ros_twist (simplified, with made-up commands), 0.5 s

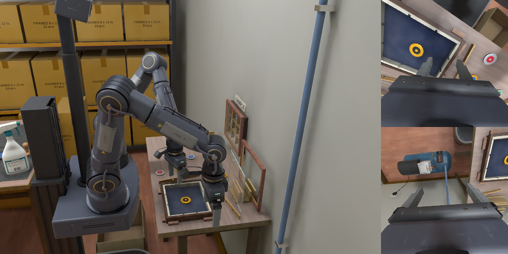R 399 -380 202, 0 0 -100, 0 100 0, 110. L 338 6 76, 1 0 -100, -39 92 -1, 60. Base. Camera 179 -1153 876, 17 89 -43, 98 -18 1

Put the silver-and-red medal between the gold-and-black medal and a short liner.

right_twist: {linear: {x: 0.000, y: 0.001, z: 0.000}, angular: {x: 0.00, y: 0.00, z: 0.00}}
right_gripper: {position: 0.110}
left_twist: {linear: {x: -0.088, y: 0.236, z: -0.009}, angular: {x: 0.00, y: 0.00, z: 0.88}}
left_gripper: {position: 0.060}
cmd_vel: {linear: {x: 0.000, y: 0.000}, angular: {z: 0.000}}
